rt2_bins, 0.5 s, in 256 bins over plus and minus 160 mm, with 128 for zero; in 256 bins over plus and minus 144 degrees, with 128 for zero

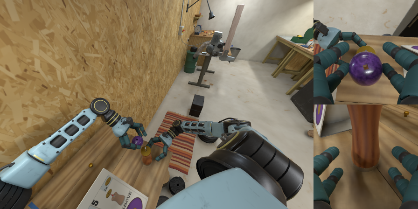R 340 -184 42, -6 96 -29, 100 7 0, 75, tips 19 -46 131, 19 45 131, -19 45 132, -19 -45 131. L 361 -124 218, -58 -39 -72, -56 83 0, 47, tips 19 32 131, 19 -31 131, -19 -32 131, -19 32 131. Base. Camera 121 -51 665, 59 -43 -68, -59 -81 0

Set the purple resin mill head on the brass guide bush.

0 128 128 128 128 128 128 84 128 128 128 128 128 128 128 128 128 128 128 128 110 116 114 128 128 128 148 128 128 128 128 128 128 128 129 128 128 128 128 128 128 128
